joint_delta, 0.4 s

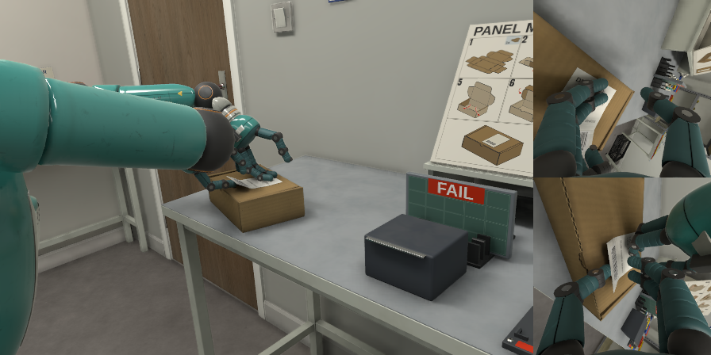R joints 88 14 -73 84 20 -100 100, 577 52 901, 76 -22 -61, 59 -19 79, 20, tips 0 -21 145, 12 15 147, -12 15 147. L joints 84 38 -62 62 -78 49 -38, 667 10 902, 28 -65 -71, 28 -65 71, 45, tips 0 35 146, 12 -27 146, -12 -28 146. Torso joints 453. Base. Camera 28 -726 1192, 60 74 -31, 75 -65 -9

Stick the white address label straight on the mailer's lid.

R504503503501501500498500t500501500i500500500m500500500 L491498501496501497491523t500500500i500476501m500479502 T499 B500500500
